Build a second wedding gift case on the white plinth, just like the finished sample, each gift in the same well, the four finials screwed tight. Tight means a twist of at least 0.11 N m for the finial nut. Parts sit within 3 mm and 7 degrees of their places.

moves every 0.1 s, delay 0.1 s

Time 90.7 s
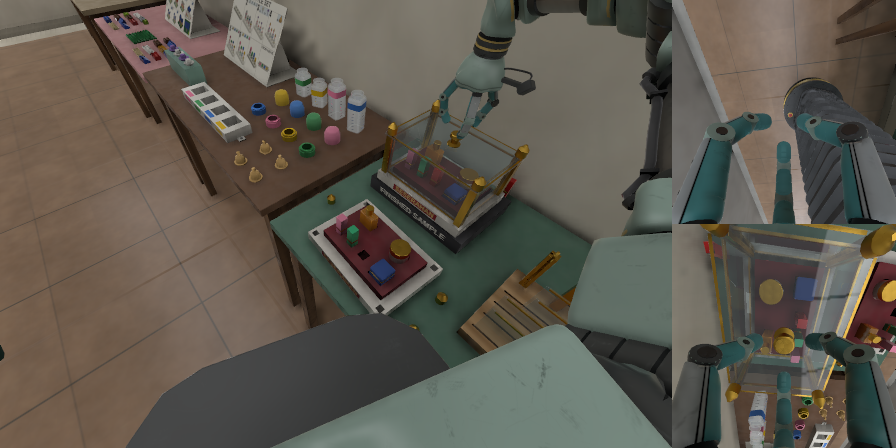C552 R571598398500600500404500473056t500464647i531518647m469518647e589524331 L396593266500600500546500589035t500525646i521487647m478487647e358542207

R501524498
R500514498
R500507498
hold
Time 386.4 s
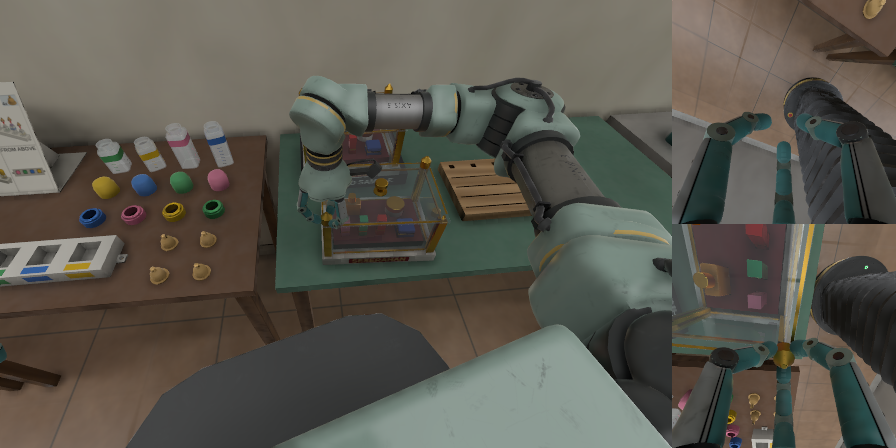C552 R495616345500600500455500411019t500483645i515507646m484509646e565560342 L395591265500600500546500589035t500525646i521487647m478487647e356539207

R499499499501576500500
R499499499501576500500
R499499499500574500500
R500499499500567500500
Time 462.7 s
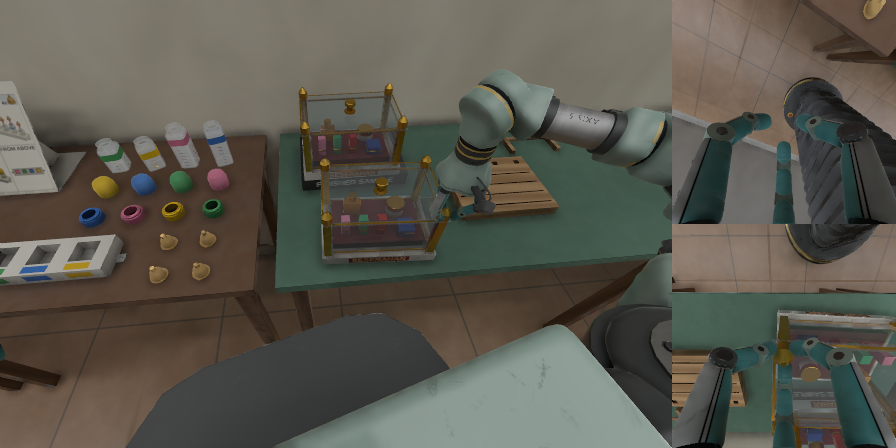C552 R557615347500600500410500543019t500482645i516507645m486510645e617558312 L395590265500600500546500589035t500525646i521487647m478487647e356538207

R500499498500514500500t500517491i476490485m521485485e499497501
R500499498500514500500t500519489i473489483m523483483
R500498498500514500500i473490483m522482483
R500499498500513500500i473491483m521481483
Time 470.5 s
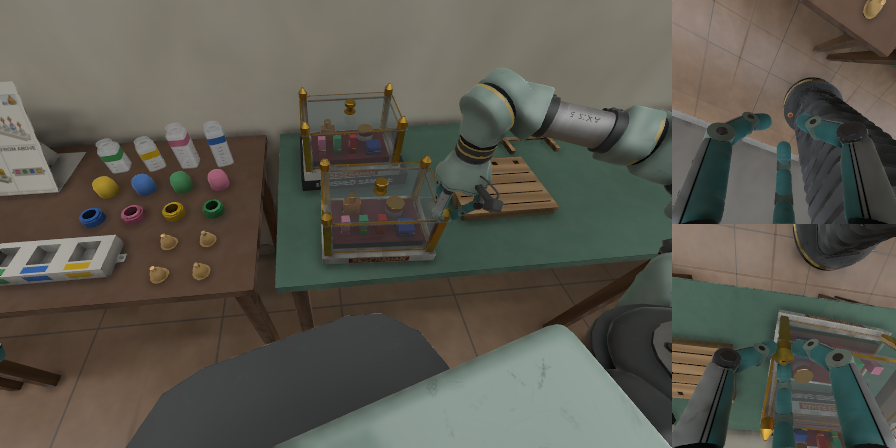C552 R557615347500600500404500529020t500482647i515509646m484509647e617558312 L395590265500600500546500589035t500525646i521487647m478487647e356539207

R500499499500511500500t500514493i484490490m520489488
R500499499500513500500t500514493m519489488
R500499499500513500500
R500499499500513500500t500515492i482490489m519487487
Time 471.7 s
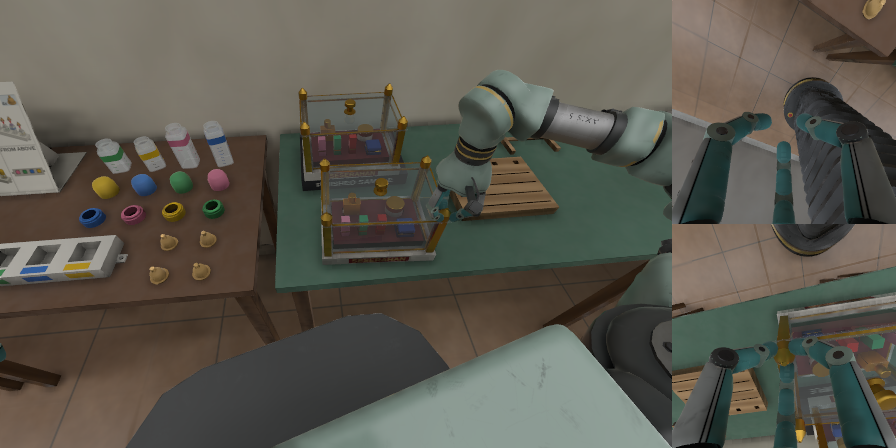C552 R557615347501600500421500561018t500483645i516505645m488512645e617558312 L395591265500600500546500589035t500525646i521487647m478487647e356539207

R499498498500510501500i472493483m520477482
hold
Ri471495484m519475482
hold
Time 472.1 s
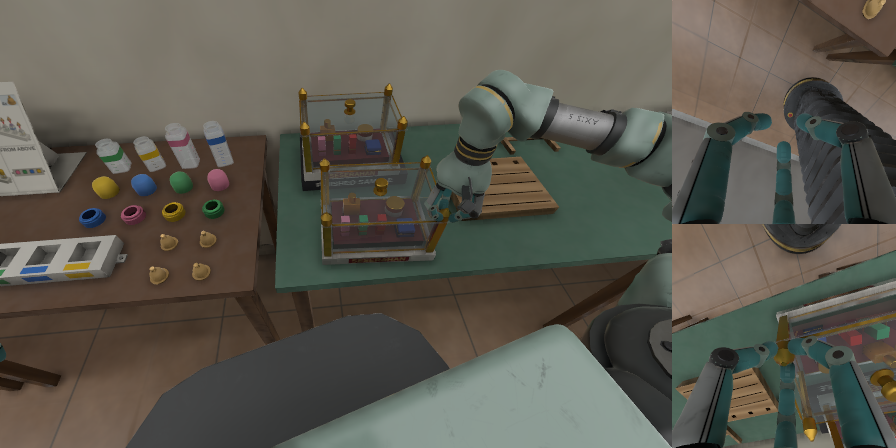C552 R557615347500600500428500569018t500483645i516504645m488512645e617558312 L395591265500600500546500589035t500525646i521487647m478487647e356539207

hold
Rt500515492i478493488m518482486
Rt500505498i492499497m506493497
Rt500499500i501500500m499500500
Rt500498500i502501500m498501500
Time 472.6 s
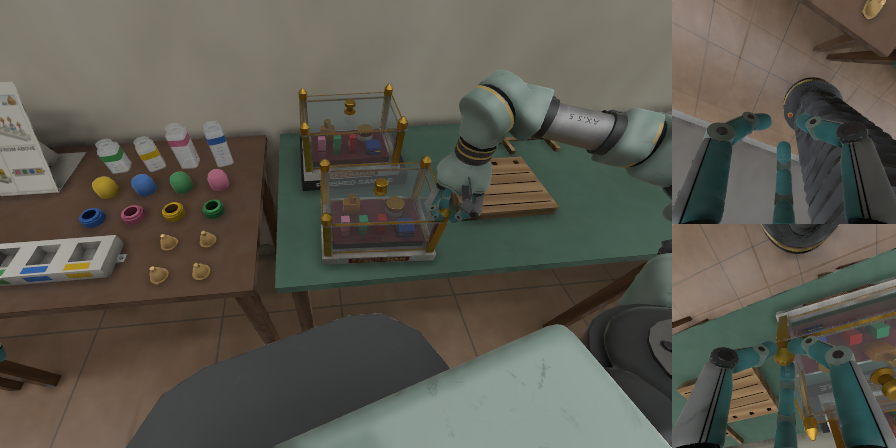C552 R557615347500600500429500570019t500482645i517504645m487513646e617558312 L395591265500600500546500589035t500525646i521487647m478487647e356539207

R500499499t500497500i503502500m498501500
Rt500497500i503503500m498501500
Ri503502500m498501499
hold
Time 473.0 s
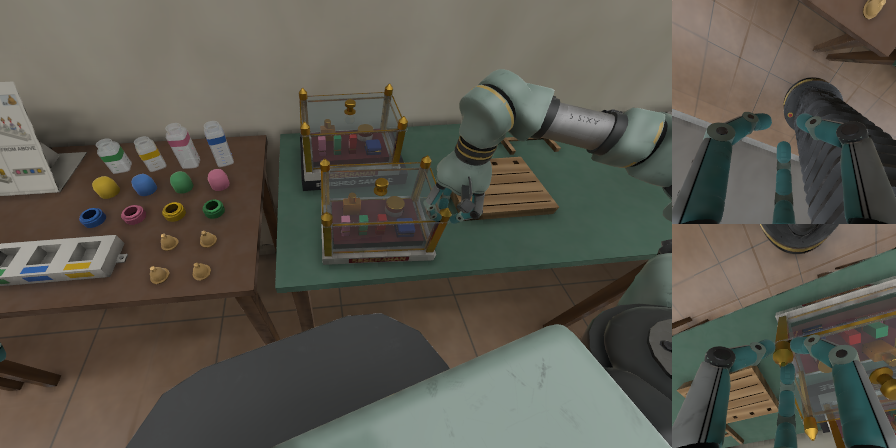C552 R557615347500600500429500570026t500479646i520506645m484514646e618558312 L395591265500600500546500589035t500525646i521487647m478487647e356539207

Rt500498500i501503501m496500500
Ri501504501m496499501
Rt500498501i501504501m496498501
Rt500498501i501503501
hold
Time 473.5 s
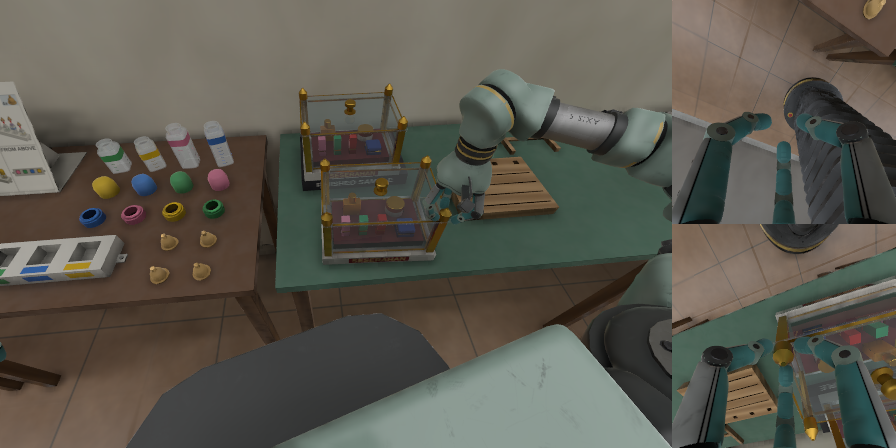C552 R557615347500600500429500570031t500477646i521510646m480514646e618558312 L395591265500600500546500589035t500525646i521487647m478487647e356539207

Rm499500500
Ri500501500
hold
Rm499500500
hold
hold
hold
R501500499
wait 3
R500491499
R500480498t500496500i504502500m497502500
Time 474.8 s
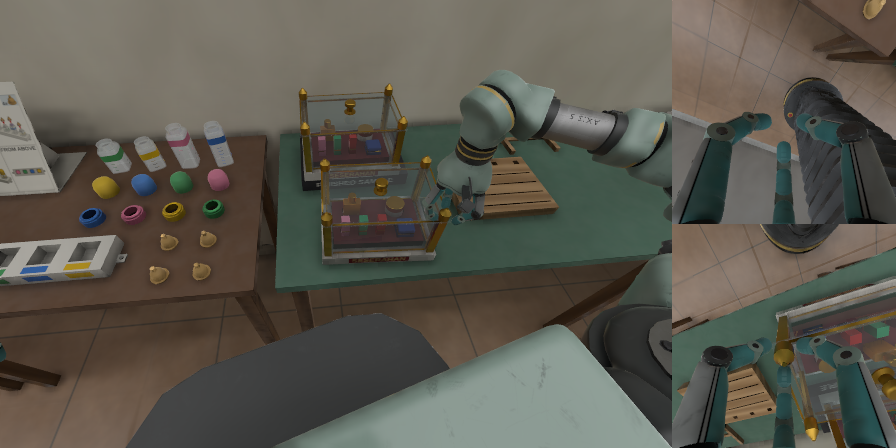C552 R557615347500600500429500570034t500475647i521512647m478513646e618558312 L395591265500600500546500589035t500525646i521487647m478487647e356539207

R499463493t500487500i511506500m489506500
R499449487t500480500i517510500m483509500
R498441474
R497440464m491505500
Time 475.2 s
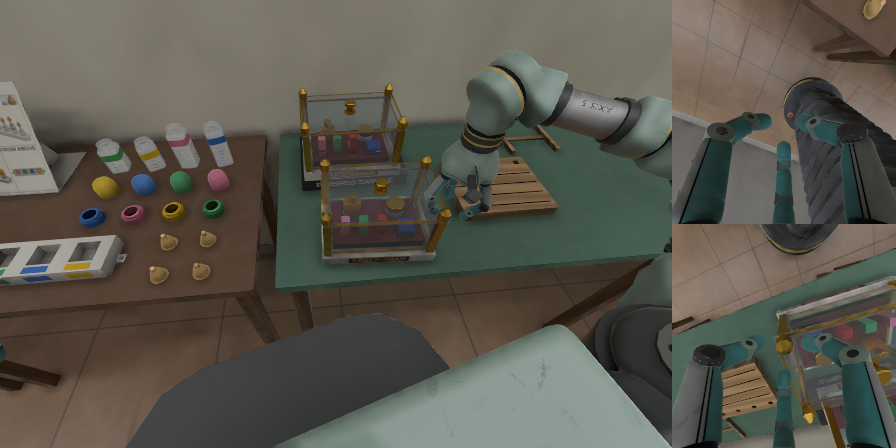C552 R557606346500600500429500570054t500464647i530517647m470517647e618556312 L395591265500600500546500589035t500525646i521487647m478487647e356539207

R497450464
R498463470
R499478481
R500489490
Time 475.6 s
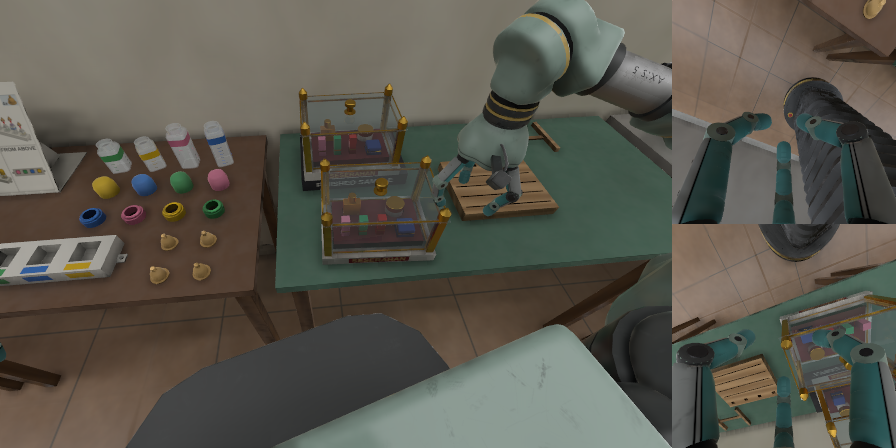C552 R556590336500600501429499570074t500455647i539522647m462522647e619550311 L395591265500600500546500589035t500525646i521487647m478487647e356539207

hold
hold
hold
hold
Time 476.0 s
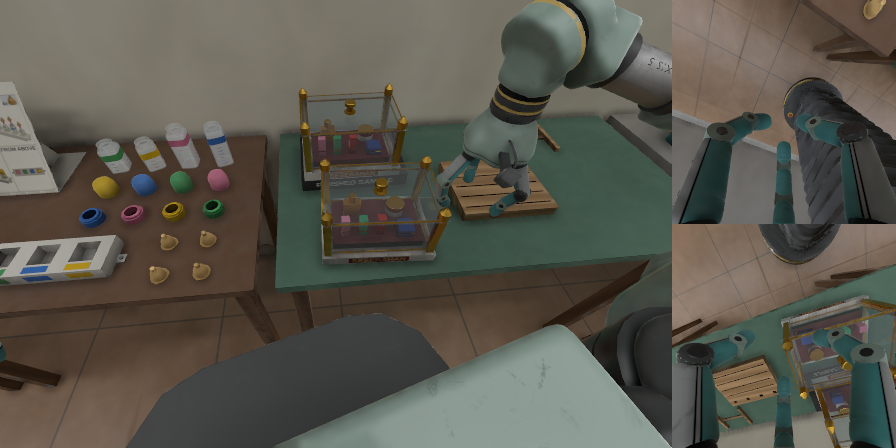C552 R556587334500600500429500570074t500455647i539522647m461522647e619549311 L395591265500600500546500589035t500525646i521487647m478487647e356539207

hold
hold
hold
hold
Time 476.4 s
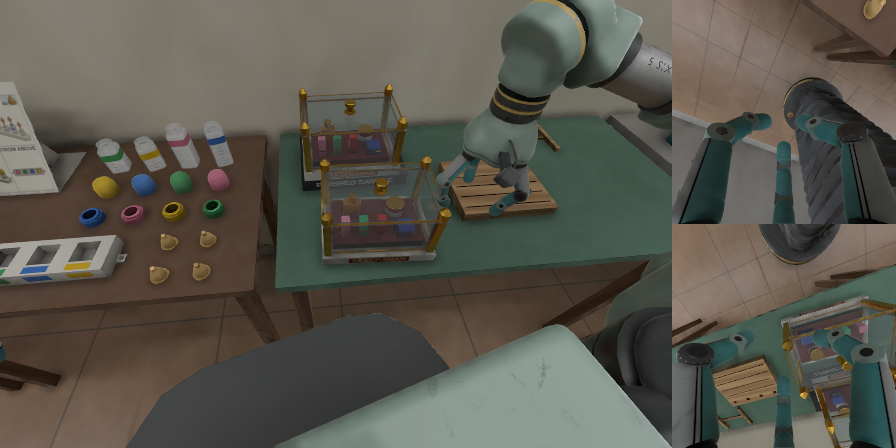C552 R556587334500600500429500570074t500455647i539522647m461522647e619549311 L395591265500600500546500589035t500525646i521487647m478487647e356539207

hold
hold
hold
hold
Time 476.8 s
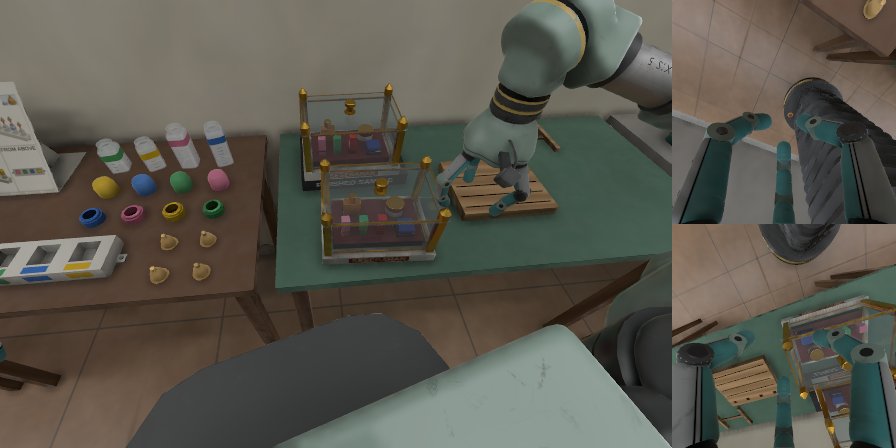C552 R556587334500600500429500570074t500455647i539522647m461522647e619549311 L395591265500600500546500589035t500525646i521487647m478487647e356539207

done
